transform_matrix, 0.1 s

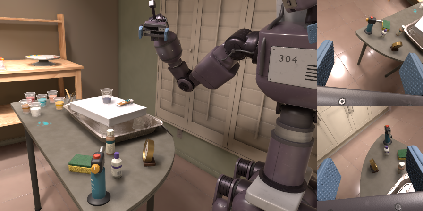R 338 -529 1192, 79 54 -28, 57 -82 3, 94. L 545 92 1222, 51 -77 -37, -82 -57 6, 94. Camera 1125 151 1222, -74 -60 -31, -64 77 5
right matrix: 0.214 0.574 0.790 0.338 0.186 -0.818 0.544 -0.529 0.959 0.030 -0.282 1.192; gripper: 0.094
left matrix: 0.262 -0.817 0.513 0.545 -0.271 -0.573 -0.774 0.092 0.926 0.064 -0.371 1.222; gripper: 0.094

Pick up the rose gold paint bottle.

stay
